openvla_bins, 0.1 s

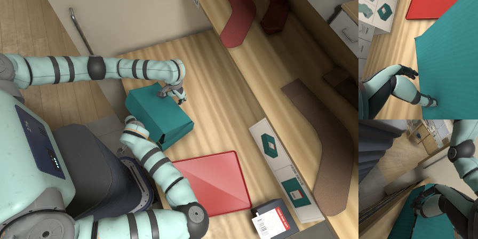R -169 34 855, 15 29 94, -50 -80 33, 0, tips 11 41 102, 21 40 103, 2 40 105. L -38 -93 922, -52 16 84, -83 -35 -45, 72, tips 21 -4 106, 18 -89 104, 3 -89 105. Base. Camera 912, 2 -40 -92

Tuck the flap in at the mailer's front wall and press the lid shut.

128 128 128 128 128 128 0 128 128 128 128 128 128 128 128 128 128 128 128 128 128 128 255 127 131 128 128 128 128 128 128 128 128 128 128
